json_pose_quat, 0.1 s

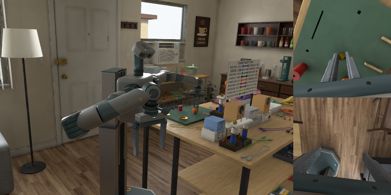R 285 -543 234, 0 -1 -100, -63 -78 0, 128. L 376 832 55, 0 -1 -100, 100 3 0, 22. Base. Camera 535 -1494 712, -26 93 -24, 96 28 3
{"right": {"position": [0.285, -0.543, 0.234], "rotation": [0.003, 0.943, -0.334, 0.001], "gripper": 0.128}, "left": {"position": [0.376, 0.832, 0.055], "rotation": [0.001, 0.696, 0.718, -0.002], "gripper": 0.022}, "base": [0.000, 0.000, 0.000]}

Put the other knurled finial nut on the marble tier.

{"left": {"position": [0.381, 0.814, 0.119], "rotation": [0.001, 0.691, 0.723, -0.003], "gripper": 0.012}}
